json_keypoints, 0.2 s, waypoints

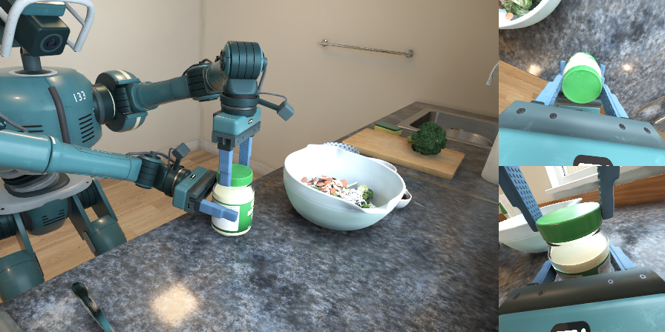R 593 138 57, 91 39 -15, 40 -92 0, 81. L 582 134 128, 0 1 -100, 27 -96 -1, 70. Camera 964 -315 410, -56 72 -41, 77 64 8
{"right": {"points": [484.4, 91.5, 75.3, 573.4, 184.7, 57.1, 613.3, 92.3, 57.3]}, "left": {"points": [582.3, 133.0, 248.2, 594.2, 90.4, 128.0, 570.1, 177.0, 128.5]}}

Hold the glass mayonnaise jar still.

{"right": {"points": [485.8, 88.3, 73.5, 574.2, 179.5, 55.2, 612.5, 97.0, 55.4]}, "left": {"points": [583.2, 134.3, 246.4, 593.1, 95.1, 126.6, 574.6, 172.8, 126.3]}}
